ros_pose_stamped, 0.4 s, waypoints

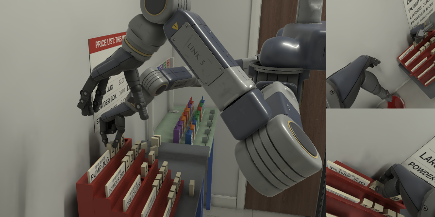R 552 174 213, 6 14 -99, 99 14 8, 2, tips 15 34 125, 16 58 126, 6 45 65, -10 42 58, -22 41 52. L 373 418 411, 0 0 -100, -100 0 0, 96, tips 15 12 123, 21 -106 124, 4 -106 125, -13 -107 122, -28 -104 102. Base. Camera 44 961 610, 37 -88 -30, -92 -39 0
right_pose: {position: {x: 0.5519, y: 0.1738, z: 0.2129}, orientation: {x: -0.651, y: -0.755, z: -0.072, w: 0.023}}
right_gripper: {position: 0.0025}
right_thumb: {thumb_x: 0.0150, thumb_y: 0.0342, thumb_z: 0.1251}
right_index: {index_x: 0.0158, index_y: 0.0584, index_z: 0.1261}
right_middle: {middle_x: 0.0063, middle_y: 0.0448, middle_z: 0.0646}
right_ring: {ring_x: -0.0098, ring_y: 0.0418, ring_z: 0.0576}
right_little: {little_x: -0.0218, little_y: 0.0409, little_z: 0.0524}
left_pose: {position: {x: 0.3734, y: 0.4184, z: 0.4112}, orientation: {x: 0.707, y: -0.707, z: 0.000, w: 0.002}}
left_gripper: {position: 0.0960}
left_thumb: {thumb_x: 0.0151, thumb_y: 0.0120, thumb_z: 0.1231}
left_index: {index_x: 0.0211, index_y: -0.1057, index_z: 0.1242}
left_middle: {middle_x: 0.0040, middle_y: -0.1062, middle_z: 0.1253}
left_ring: {ring_x: -0.0125, ring_y: -0.1069, ring_z: 0.1215}
left_little: {little_x: -0.0281, little_y: -0.1044, little_z: 0.1022}
base: {forward: 0.0000, left: 0.0000, turn_left: 0.000}

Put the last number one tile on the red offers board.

right_pose: {position: {x: 0.5516, y: 0.1776, z: 0.2081}, orientation: {x: -0.651, y: -0.758, z: -0.039, w: -0.015}}
right_gripper: {position: 0.0000}
right_thumb: {thumb_x: 0.0160, thumb_y: 0.0440, thumb_z: 0.1225}
right_index: {index_x: 0.0177, index_y: 0.0490, index_z: 0.1232}
right_middle: {middle_x: 0.0063, middle_y: 0.0448, middle_z: 0.0644}
right_ring: {ring_x: -0.0099, ring_y: 0.0417, ring_z: 0.0576}
right_little: {little_x: -0.0213, little_y: 0.0404, little_z: 0.0527}
left_pose: {position: {x: 0.3734, y: 0.4181, z: 0.4113}, orientation: {x: 0.707, y: -0.707, z: 0.000, w: 0.002}}
base: {forward: 0.0000, left: -0.0002, turn_left: 0.000}
